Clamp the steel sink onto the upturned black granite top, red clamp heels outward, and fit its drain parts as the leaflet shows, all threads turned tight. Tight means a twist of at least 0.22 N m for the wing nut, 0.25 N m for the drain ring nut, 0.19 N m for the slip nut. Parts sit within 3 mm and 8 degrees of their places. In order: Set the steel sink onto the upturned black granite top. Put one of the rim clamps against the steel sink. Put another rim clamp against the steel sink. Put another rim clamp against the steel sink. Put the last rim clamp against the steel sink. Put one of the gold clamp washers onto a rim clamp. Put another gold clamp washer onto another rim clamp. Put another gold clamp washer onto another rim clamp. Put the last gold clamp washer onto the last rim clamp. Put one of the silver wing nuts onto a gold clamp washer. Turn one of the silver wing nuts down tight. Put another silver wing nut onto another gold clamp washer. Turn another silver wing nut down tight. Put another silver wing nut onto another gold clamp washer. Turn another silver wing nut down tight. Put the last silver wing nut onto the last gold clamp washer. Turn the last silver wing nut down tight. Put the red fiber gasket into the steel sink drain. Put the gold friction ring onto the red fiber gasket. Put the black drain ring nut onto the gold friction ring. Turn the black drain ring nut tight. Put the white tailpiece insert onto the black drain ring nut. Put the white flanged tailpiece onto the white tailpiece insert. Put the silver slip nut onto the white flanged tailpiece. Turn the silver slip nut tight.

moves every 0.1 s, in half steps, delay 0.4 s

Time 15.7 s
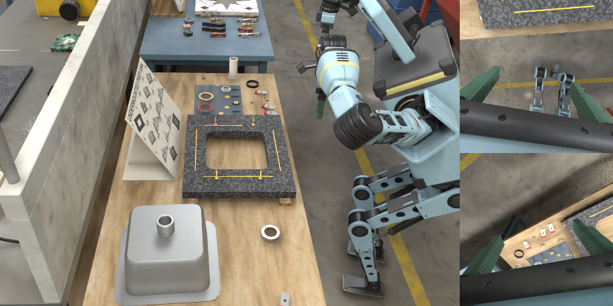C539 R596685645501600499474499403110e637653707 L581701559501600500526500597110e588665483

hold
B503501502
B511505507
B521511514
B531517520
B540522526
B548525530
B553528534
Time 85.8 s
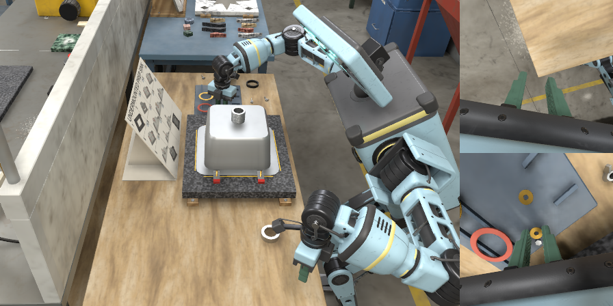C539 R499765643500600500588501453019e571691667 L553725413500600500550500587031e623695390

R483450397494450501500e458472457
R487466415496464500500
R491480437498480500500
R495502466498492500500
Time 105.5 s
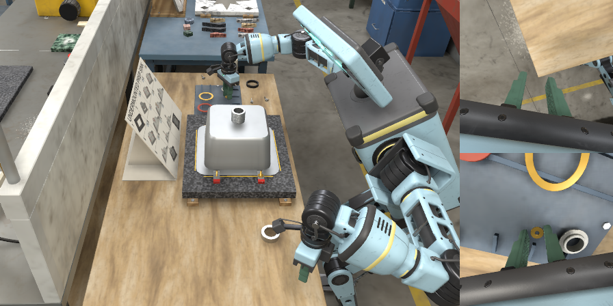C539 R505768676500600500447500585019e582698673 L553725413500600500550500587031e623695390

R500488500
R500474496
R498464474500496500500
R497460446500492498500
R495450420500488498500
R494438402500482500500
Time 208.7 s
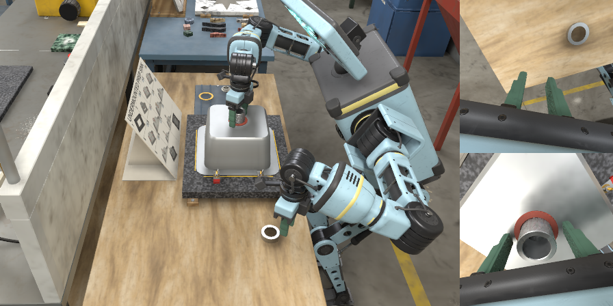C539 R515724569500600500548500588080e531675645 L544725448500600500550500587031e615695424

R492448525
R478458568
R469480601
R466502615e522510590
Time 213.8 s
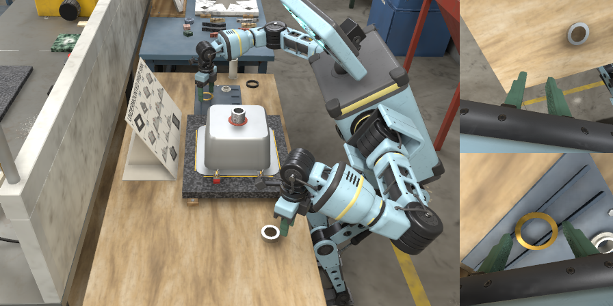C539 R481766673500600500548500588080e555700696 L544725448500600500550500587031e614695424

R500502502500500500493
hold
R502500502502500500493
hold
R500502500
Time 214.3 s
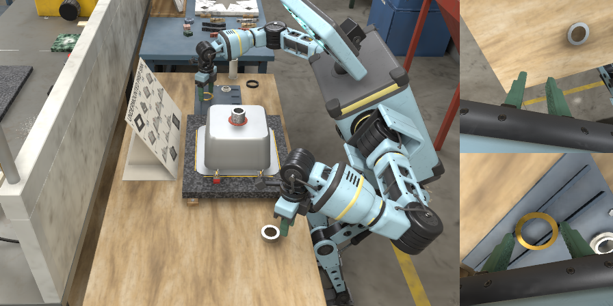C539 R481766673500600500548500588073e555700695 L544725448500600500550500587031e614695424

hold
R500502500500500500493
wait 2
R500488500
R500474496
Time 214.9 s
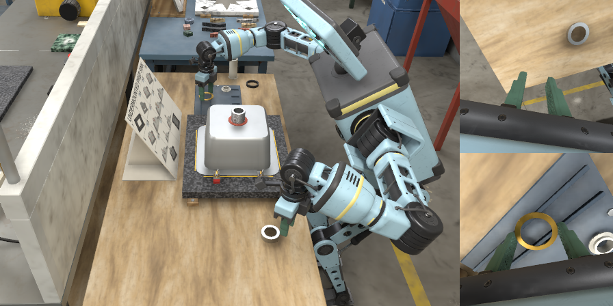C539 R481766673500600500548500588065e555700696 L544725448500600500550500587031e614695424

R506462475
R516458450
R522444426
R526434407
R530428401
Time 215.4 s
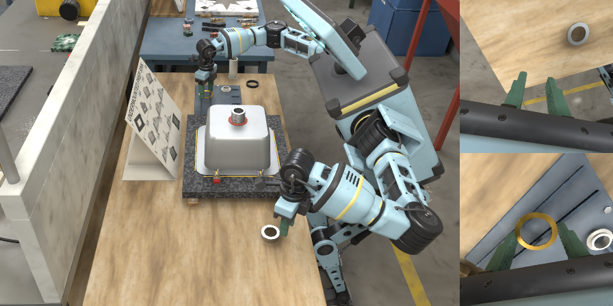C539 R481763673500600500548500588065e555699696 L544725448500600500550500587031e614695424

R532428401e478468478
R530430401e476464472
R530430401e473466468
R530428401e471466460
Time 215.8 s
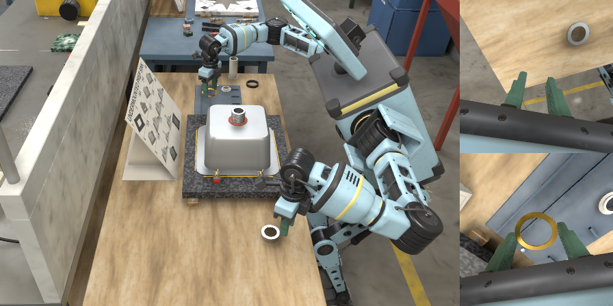C539 R487749655500600501548500588065e554695695 L544725448500600500550500587031e614695424

R532430401e468462453
R530430401
R529434399
R531440395
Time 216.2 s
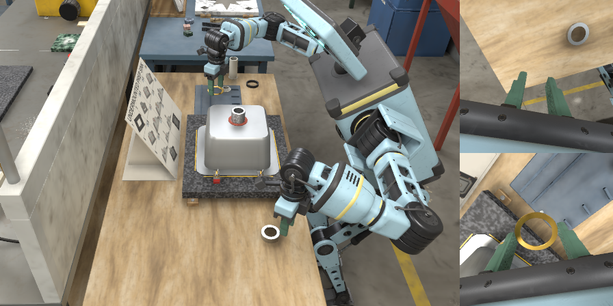C539 R494733634500600500548500588065e549687689 L544725448500600500550500587031e614695424

R533444393
R533452391
R534464387498500500500e477464416
R534478387
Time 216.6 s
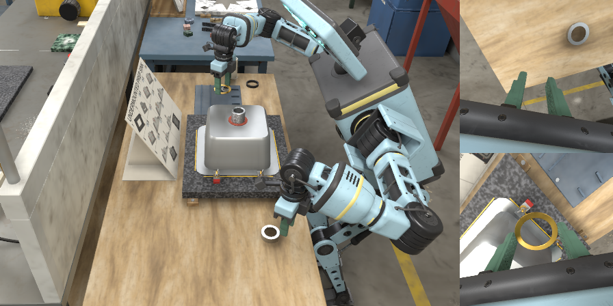C539 R501718611500600501547499588065e542679678 L544725448500600500550500587031e614695424

R533490391
R527496411
R519502438
R509512469
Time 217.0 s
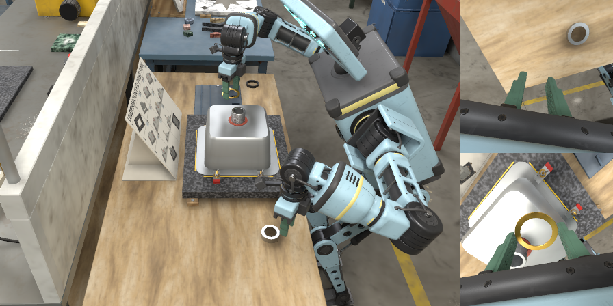C539 R509709587500600500547499588065e536671660 L544725448500600500550500587031e614695424

R503520490
R500516500
hold
hold
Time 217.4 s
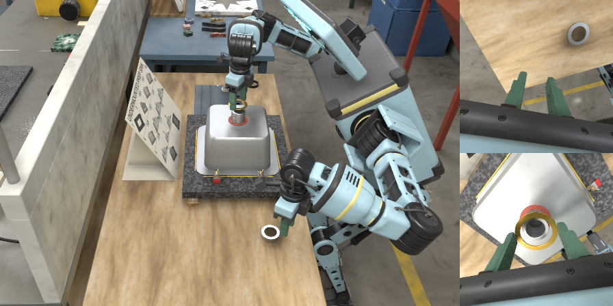C539 R514709569501600500547500588065e533668644 L544725448500600500550500587031e614695424

hold
R500502500
R500504502
R500508502
R502508500
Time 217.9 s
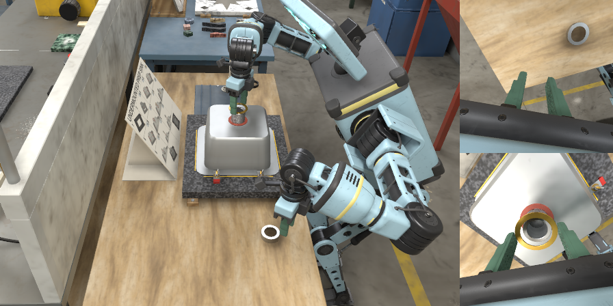C539 R514711569501600500547500588065e533670644 L544725448500600500550500587031e614695424

R502508500
R500510500
R500510500
R500510500
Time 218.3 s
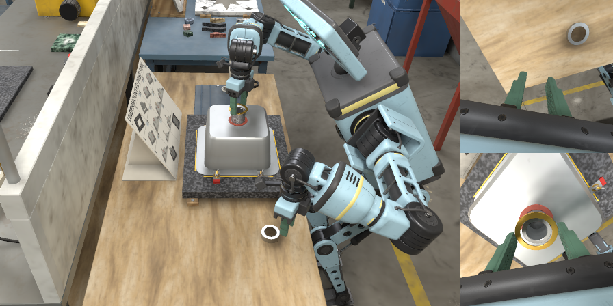C539 R514712569501600500547500588065e533670644 L544725448500600500550500587031e614695424

R500510500
R500510500
R500510500
R500510500
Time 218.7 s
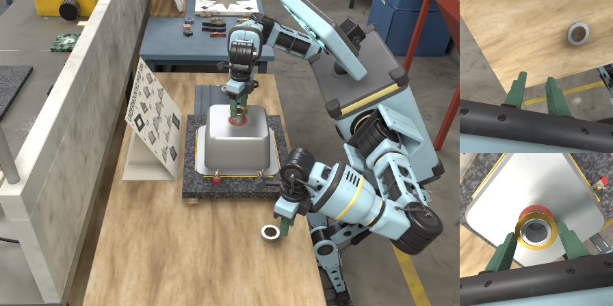C539 R515714569501600500548500588065e532671644 L544725448500600500550500587031e614695424

R500510500
R500510500
R500510500
R500510500
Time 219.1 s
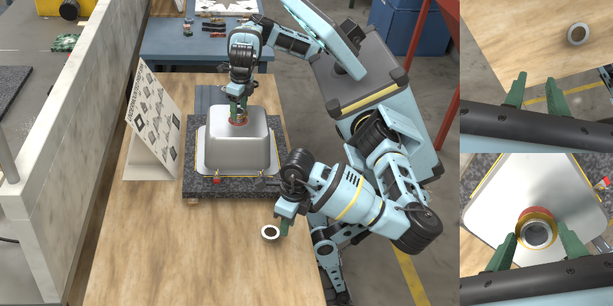C539 R515717569501600500547500588065e532672644 L544725448500600500550500587031e614695424

R500510500
R500510500
R500510500
R500510500
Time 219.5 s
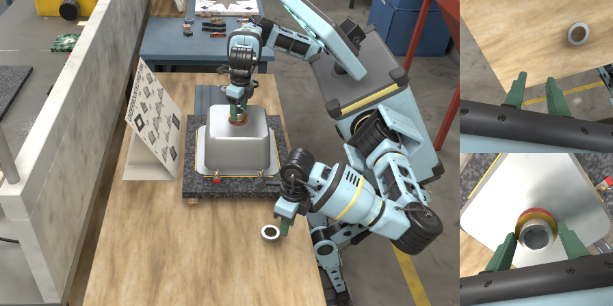C539 R515719569501600500547500588065e532673645 L544725448500600500550500587031e614695424

R500510500
R500510500
R500508500
hold
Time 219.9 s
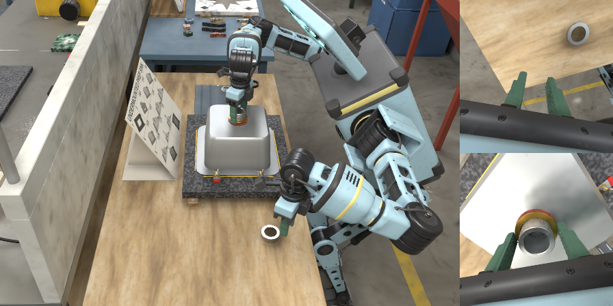C539 R515721569501600500547500588065e531674645 L544725448500600500550500587031e614695424

hold
hold
R500500500500500500512
hold
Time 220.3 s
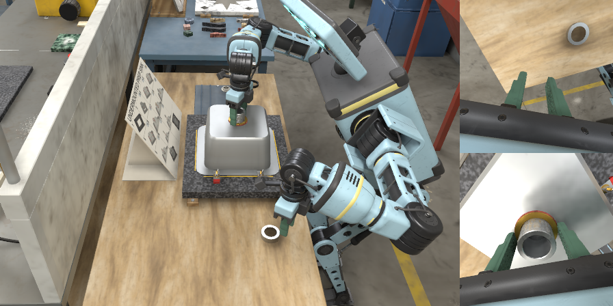C539 R515723569501600500547500588065e531676645 L544725448500600500550500587031e614695424

hold
hold
R500490500
R500472500
R500454500
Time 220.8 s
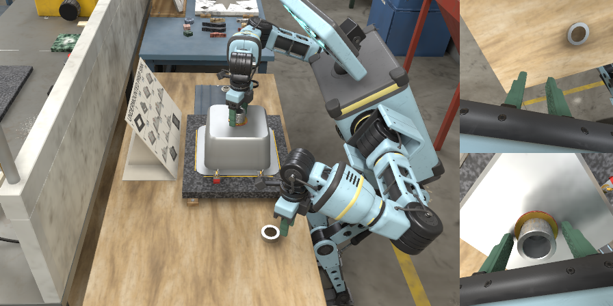C539 R515723569501600500547500588077e531676645 L544725448500600500550500587031e614695424

R500444500
R504450528500500500497
R513464579
R520482619e530496612
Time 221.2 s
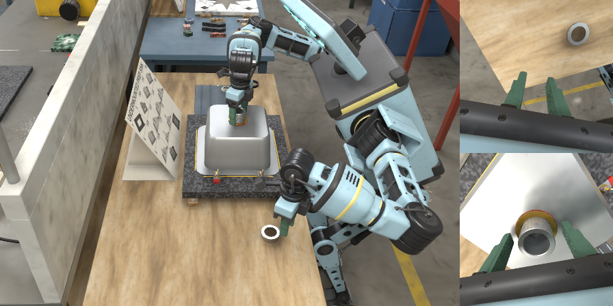C539 R514721569501600500548500588077e531674645 L544725448500600500550500587031e614695424

R523500632e538508621
R523522630e544526621
R523542625e552536616
R523550623
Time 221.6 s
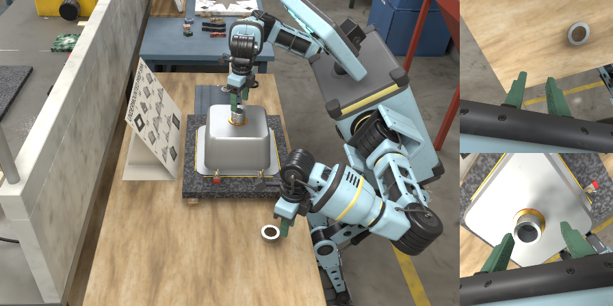C539 R516710577500600500547500588074e534670652 L544725447500600500550500587031e614695424

R523554623
R523554623
R521554623
R520552621
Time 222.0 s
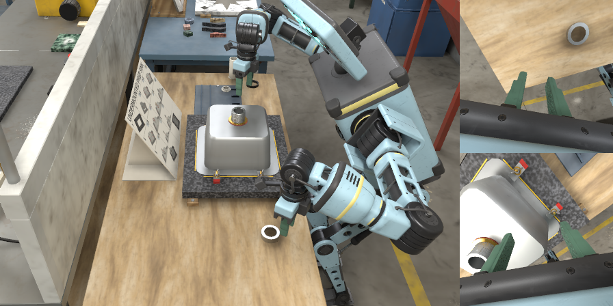C539 R520714605500600499548500588074e544674678 L544725448500600500550500587031e615695424

R522552621
R522552621
R522552621
R522552621
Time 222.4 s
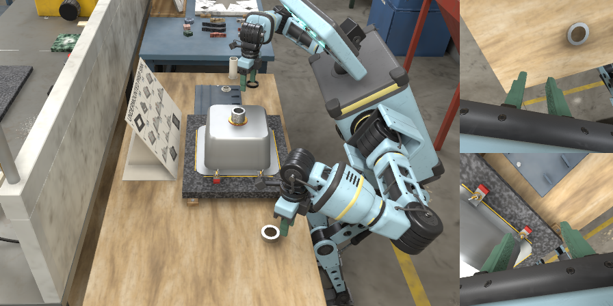C539 R525726633500600499548501588074e561685700 L544725448500600500550500587031e615695424

R520552621
R520552621
R522554621
R520552617e567510504 Le502500500
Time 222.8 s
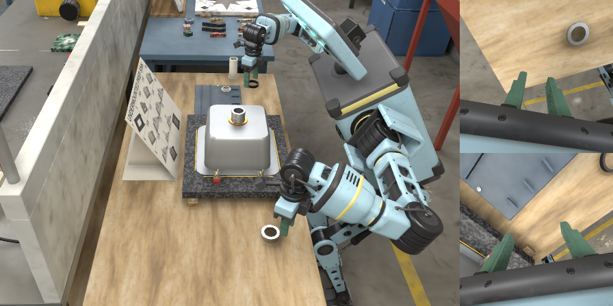C539 R529736656500600499547501588074e585693713 L544725448500600500550500587031e615695424

R519546607
R513536585
R511526557
R505512532
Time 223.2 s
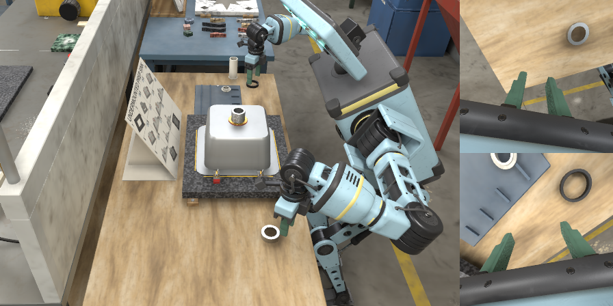C539 R534749686500600499548501588074e606696717 L544725448500600500550500587031e615695424

R501504512
hold
hold
hold
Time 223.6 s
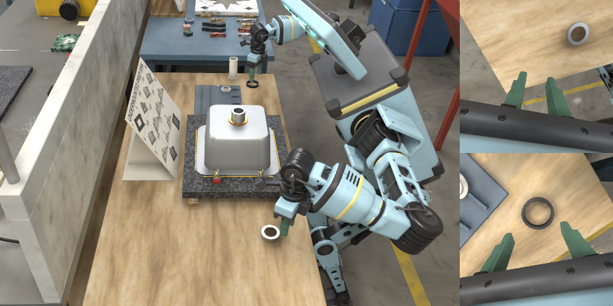C539 R537757705500600499548501588074e614697717 L544725448500600500550500587031e615695424

hold
R500500498
hold
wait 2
R490526503500500498500
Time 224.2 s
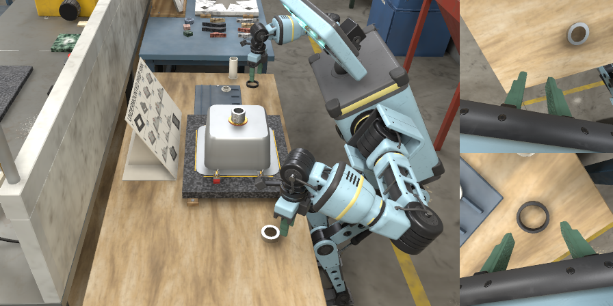C539 R537758707500600500548500588074e615697717 L544725448500600500550500587031e615695424

R480550504
R484550501
R496534500
R502518500
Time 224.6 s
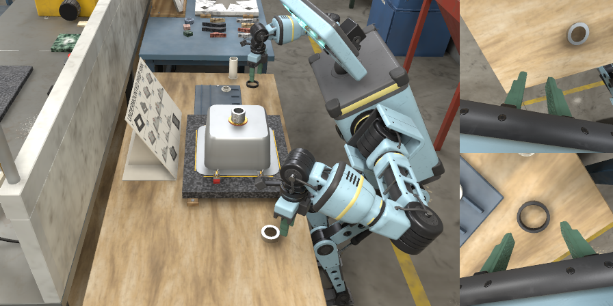C539 R537759707500600500548500588074e614697717 L544725448500600500550500587031e614695424

R500506500
hold
hold
R500500500500500500460
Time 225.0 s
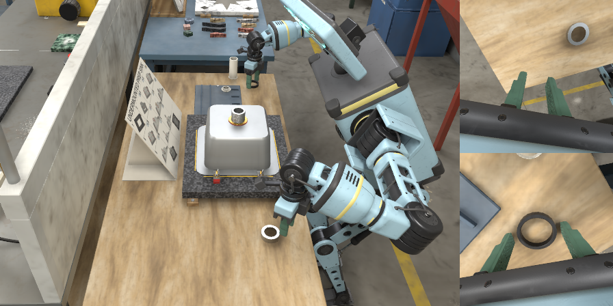C539 R535768707501600500548500588074e610697717 L544725448500600500550500587031e614695424

R500500500500500500460
R500500500500500500460
R500500500500500500460
R500500500500498500490
R500500502500500500490
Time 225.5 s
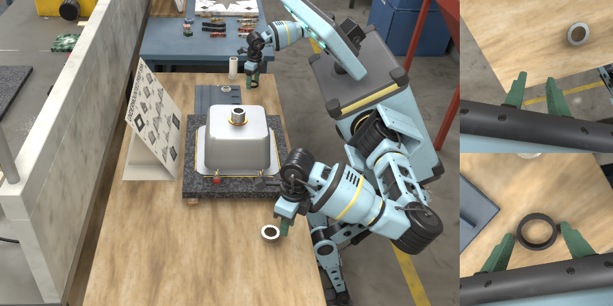C539 R535768707501600500548500588070e610697717 L544725448500600500550500587031e614695424

R500500502500500500490
R500500500
hold
hold
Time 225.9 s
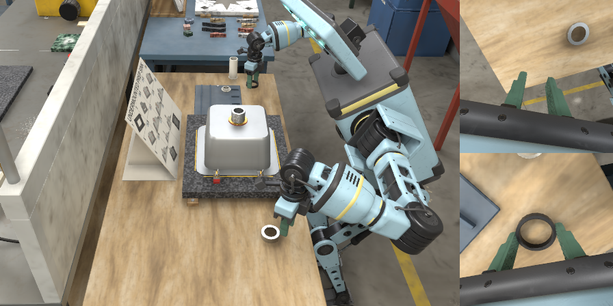C539 R535769707501600500547500588058e610697717 L544725448500600500550500587031e615695424

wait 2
R500486500
R500470496
R496462476
R492458453
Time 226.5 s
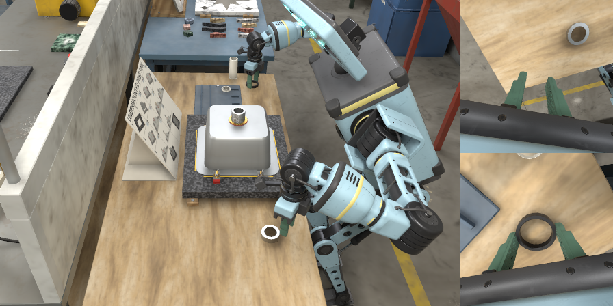C539 R535769707501600500547500588058e610697717 L544725448500600500550500587031e615695424

R487452421
R485448399
R482446389
R482446387
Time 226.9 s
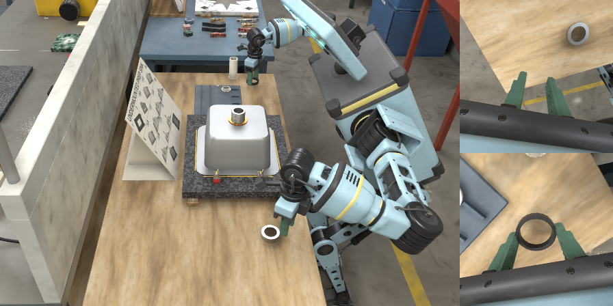C539 R534762704500600500547500588058e610697717 L544725448500600500550500587031e614695424

R482448387
R482448389500500500500e416480481 Le498500500
R482446389
R482444389
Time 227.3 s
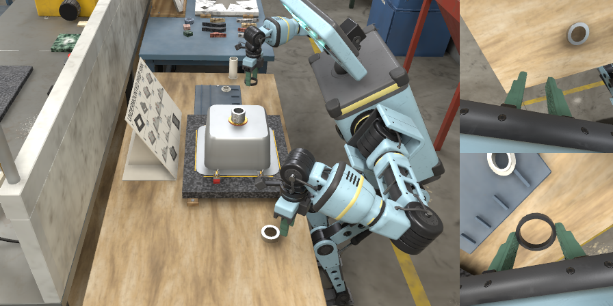C539 R531750682501600500547500588058e602696717 L544725448500600500550500587031e614695424

R482448387
R482448387
R482448387e408460438
R482448387e414454429
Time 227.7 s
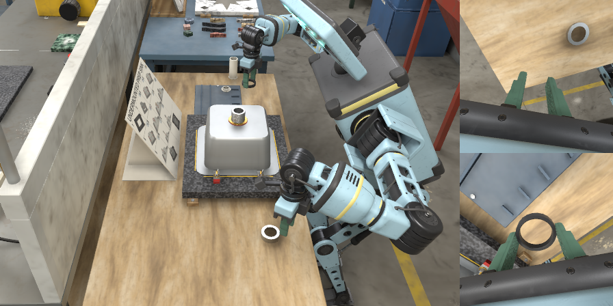C539 R527738657501600501547499588058e584693713 L544725448500600500550500587031e614695424

R482446387e419456421
R482446387498500502500e426460414
R480446387e434460407
R480448387e444458404
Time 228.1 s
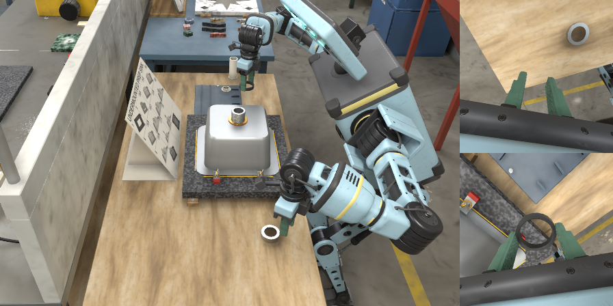C539 R524727632501600501547499588058e562686701 L544725448500600500550500587031e614695424

R482454385e451460398
R482462383e457468391
R482476383e464474389
R482488389
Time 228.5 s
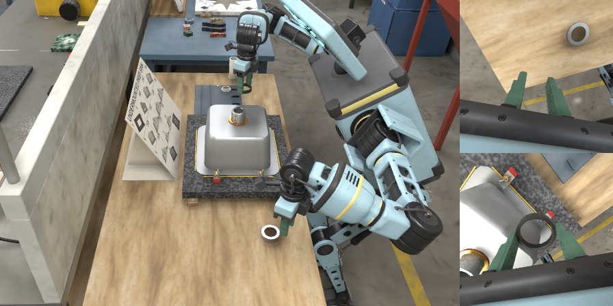C539 R520715607500600500547500588058e546676682 L544724448500600500550500587031e614695424

R486496409
R488502435
R493512466
R497520492
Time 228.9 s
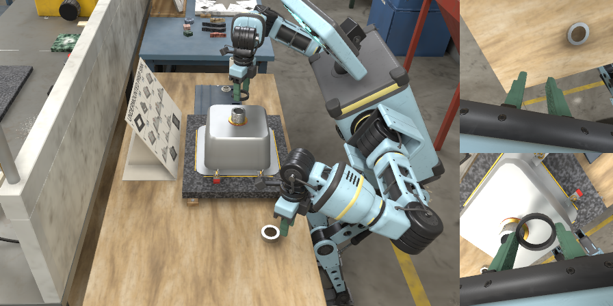C539 R516708581501600500547499588058e536669658 L544725448500600500550500587031e614695424

R500516502
hold
hold
hold
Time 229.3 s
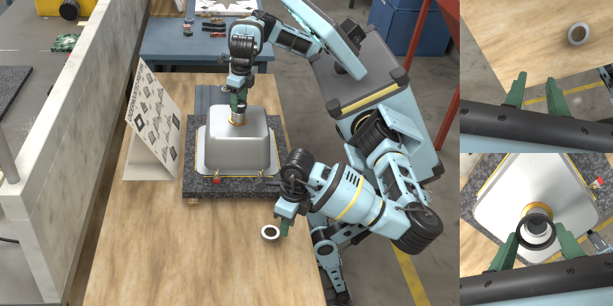C539 R515709569500600500547500588058e533668643 L544725448500600500550500587031e615695424

R500502500
R500504502
R500506502
R500508500
R500510500
